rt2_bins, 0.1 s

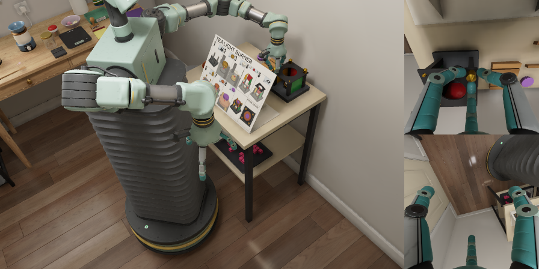R 389 -346 392, 0 0 -100, 0 100 0, 142, tips 0 -82 147, 71 41 147, -71 41 147. L 536 412 130, -1 0 -100, -97 26 1, 25, tips 0 20 147, 18 -10 147, -18 -11 147. Base. Camera 599 -975 1235, -22 63 -75, 97 22 -10

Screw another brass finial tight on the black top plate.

0 128 128 128 128 128 128 0 128 128 128 128 128 128 128 128 128 128 128 128 128 128 128 211 128 128 128 128 128 128 128 128 128 128 128 128
